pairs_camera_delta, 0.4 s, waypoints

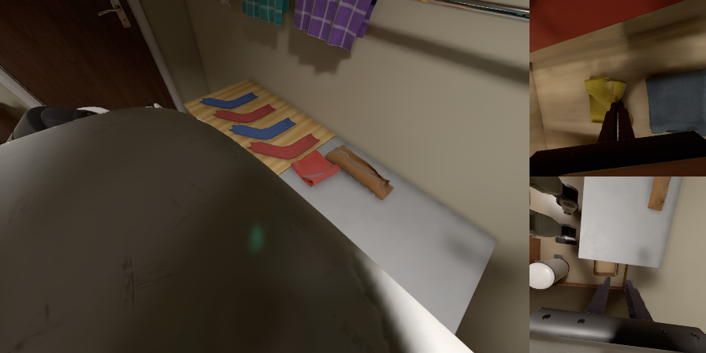R 475 187 193, 10 50 86, 77 -59 25, 34. L -265 59 957, -13 30 94, 63 76 -16, 4. Base. Head 50 55. Camera 1297, 0 -57 -82

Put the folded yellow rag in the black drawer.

R: position x=+0 y=+0 z=+0 rotation rx=-0.2 ry=-0.1 rz=+0.0 | L: position x=+2 y=+4 z=+2 rotation rx=-2.4 ry=+1.0 rz=-0.7 grip=+10 | base forward=+0 left=+0 turn_left=+0.0 | head pan=-0.8 tilt=-0.3
